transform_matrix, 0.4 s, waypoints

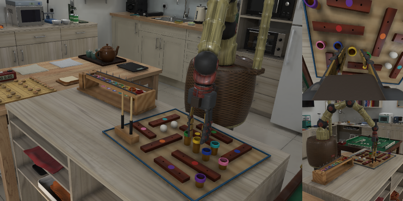R 581 339 82, -1 -1 -100, 16 -99 0, 49. Base. Camera 1350 944 607, -61 -70 -38, -76 64 5
matrix: 0.987 0.159 -0.007 0.581 0.159 -0.987 -0.006 0.339 -0.008 0.005 -1.000 0.082; gripper: 0.049
base: 0.000 0.000 0.000

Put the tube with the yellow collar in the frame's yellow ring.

matrix: 0.987 0.162 -0.009 0.581 0.162 -0.987 -0.011 0.339 -0.011 0.009 -1.000 0.080; gripper: 0.009
